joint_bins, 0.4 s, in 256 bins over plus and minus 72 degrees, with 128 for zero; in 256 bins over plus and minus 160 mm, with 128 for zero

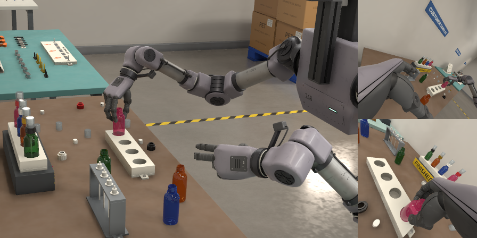R joints 30 46 90 66 -87 -25, 558 -481 97, 0 5 -100, 87 50 3, 34, tips 16 22 124, 23 71 125, 5 71 125, -12 43 56, -28 41 51. L joints 25 42 115 100 -71 45, 501 203 251, -26 -90 -34, -96 27 0, 96, tips 15 12 123, 26 -105 124, 5 -106 125, -11 -40 66, -27 -38 60. Torso joints 387. Base. Camera 1086 1306 787, -36 -86 -35, -93 37 5

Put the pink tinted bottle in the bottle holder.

127 126 127 125 129 126 52 128 128 128 128 128 128 128 128 128 128 128 128 128 128 128 128 128 128 128 128 128 255 128 128 128 128 128 128 128 128 128 128 128 128 128 128 128 128 128 128 128
